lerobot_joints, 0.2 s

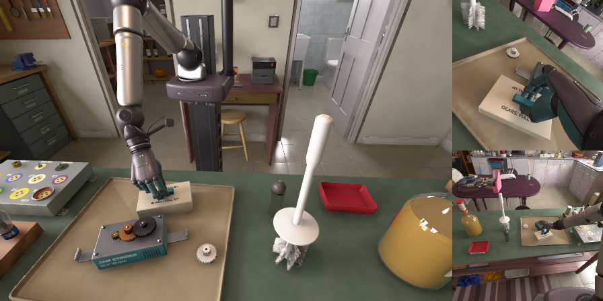R joints 11 55 15 91 -111 -17 89, 624 102 74, -9 20 -98, 90 43 1, 10, tips 15 35 124, 23 60 125, 6 60 125, -10 43 56, -22 42 51. Torso joints 766. Base. Camera 1028 398 536, -80 -19 -57, -22 97 -2
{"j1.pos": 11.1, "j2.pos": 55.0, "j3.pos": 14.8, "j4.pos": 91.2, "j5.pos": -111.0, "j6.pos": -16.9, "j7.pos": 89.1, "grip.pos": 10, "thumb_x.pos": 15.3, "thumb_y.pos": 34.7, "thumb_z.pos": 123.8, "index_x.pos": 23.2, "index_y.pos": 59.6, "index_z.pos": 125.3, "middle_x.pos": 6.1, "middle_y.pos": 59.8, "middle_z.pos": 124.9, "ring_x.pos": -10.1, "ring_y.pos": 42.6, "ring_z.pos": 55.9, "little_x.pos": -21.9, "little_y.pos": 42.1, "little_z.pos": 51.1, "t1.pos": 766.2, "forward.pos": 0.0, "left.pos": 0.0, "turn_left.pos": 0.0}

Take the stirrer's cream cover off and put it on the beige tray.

{"j1.pos": 11.7, "j2.pos": 56.1, "j3.pos": 15.6, "j4.pos": 90.9, "j5.pos": -110.2, "j6.pos": -16.3, "j7.pos": 87.5, "grip.pos": 0, "thumb_x.pos": 17.2, "thumb_y.pos": 50.3, "thumb_z.pos": 118.3, "index_x.pos": 22.3, "index_y.pos": 51.6, "index_z.pos": 122.3, "middle_x.pos": 5.7, "middle_y.pos": 52.8, "middle_z.pos": 121.9, "ring_x.pos": -10.5, "ring_y.pos": 42.2, "ring_z.pos": 56.3, "little_x.pos": -21.4, "little_y.pos": 41.7, "little_z.pos": 51.4, "t1.pos": 766.2, "forward.pos": -0.1, "left.pos": -0.2, "turn_left.pos": 0.0}
